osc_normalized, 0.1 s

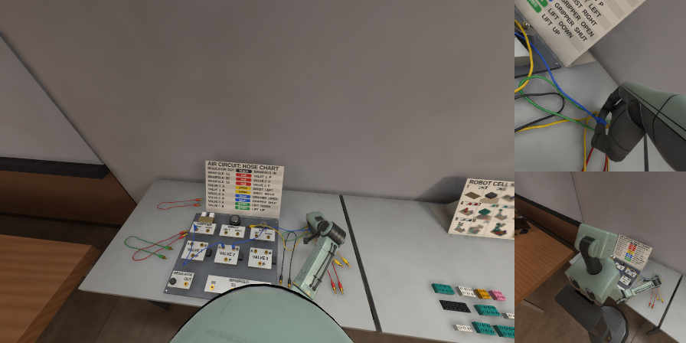R 580 -253 31, 7 -13 -99, 98 17 5, 0, tips 22 42 128, 25 67 130, 8 54 76, -13 51 68. Base. Head 3 44. Camera 112 4 889, 72 4 -70, 5 -100 0

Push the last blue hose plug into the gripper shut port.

[0.000, 0.000, 0.000, 0.000, 0.000, 0.000, 1.00, 0.000, 0.000, 0.000, 0.000, 0.000, 0.000, 0.000, 0.000, 0.000, 0.000, 0.000, 0.000, 0.000, 0.000, 0.000, 0.000, 0.000]
